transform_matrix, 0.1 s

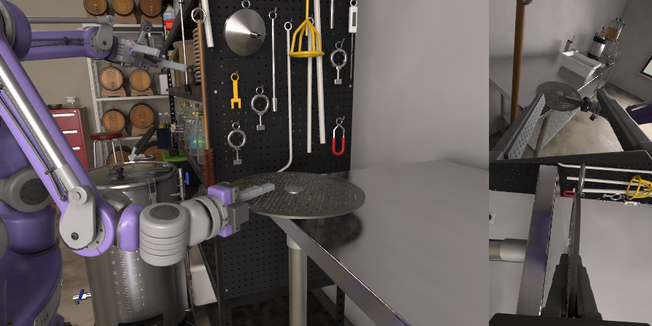R 460 -192 562, 86 50 0, 1 -1 100, 7. L 318 134 837, 49 -85 -19, -76 -52 38, 80. Camera 247 -771 767, 27 93 -23, 96 -29 -4
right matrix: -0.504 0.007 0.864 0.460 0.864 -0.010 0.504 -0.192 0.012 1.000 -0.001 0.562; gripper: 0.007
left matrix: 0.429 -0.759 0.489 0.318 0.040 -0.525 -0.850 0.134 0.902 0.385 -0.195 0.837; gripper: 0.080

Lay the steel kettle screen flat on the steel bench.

right matrix: -0.500 -0.004 0.866 0.460 0.866 -0.002 0.500 -0.197 0.000 1.000 0.004 0.546; gripper: 0.000
left matrix: 0.429 -0.760 0.489 0.318 0.040 -0.525 -0.850 0.134 0.902 0.385 -0.195 0.837
